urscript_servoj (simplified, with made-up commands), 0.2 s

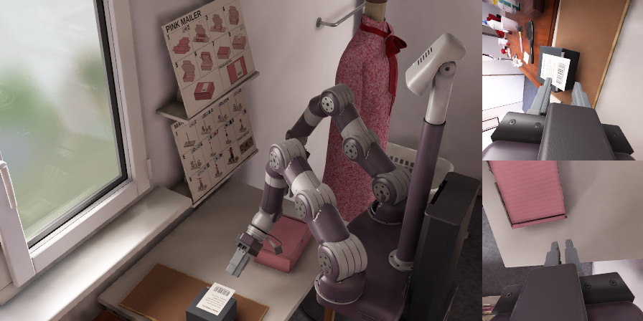R joints 17 59 -27 118 -163 -35 54, 459 -270 885, -1 17 -98, 100 10 1, 13. L joints -29 57 -4 116 -64 55 87, 414 176 875, 15 76 -64, 4 -65 -76, 40. Torso joints 701. Base. Camera -304 1244 2151, 45 -70 -55, -84 -54 0
right: servoj([0.2905, 1.0342, -0.4798, 2.0566, -2.8505, -0.6064, 0.9379])
right: rq_move(218)
left: servoj([-0.5139, 0.9994, -0.0704, 2.0207, -1.1118, 0.9540, 1.5166])
left: rq_move(148)
set_torso([0.701])
set_base([0.000, 0.000, 0.0000])

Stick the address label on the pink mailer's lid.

right: servoj([0.2899, 1.0343, -0.4799, 2.0563, -2.8509, -0.6064, 0.9388])
left: servoj([-0.4674, 1.0251, -0.0510, 2.0122, -1.1732, 0.9455, 1.5547])
set_base([0.000, 0.000, 0.0002])
